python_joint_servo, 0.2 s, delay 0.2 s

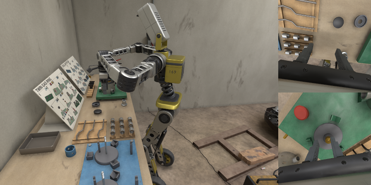R joints 97 23 -107 68 -78 80 42, 552 -140 107, 0 0 -100, -1 100 0, 33. L joints 87 92 -70 131 -80 102 -114, 290 354 194, 1 0 -100, 43 -90 0, 63. Torso joints 428. Base. Camera -228 1124 571, 33 -86 -40, -93 -36 1
right.servo_j([1.699, 0.396, -1.865, 1.181, -1.364, 1.391, 0.740])
right.gripper.move(0.033)
left.servo_j([1.514, 1.599, -1.228, 2.286, -1.391, 1.777, -1.996])
left.gripper.move(0.063)
torso.move(0.428)
base.move(0.000, 0.000, 0.000)

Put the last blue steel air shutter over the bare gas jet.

right.servo_j([1.864, 0.697, -1.889, 1.641, -1.360, 1.434, 0.645])
left.servo_j([1.520, 1.758, -1.326, 2.169, -1.505, 1.714, -1.810])
torso.move(0.427)
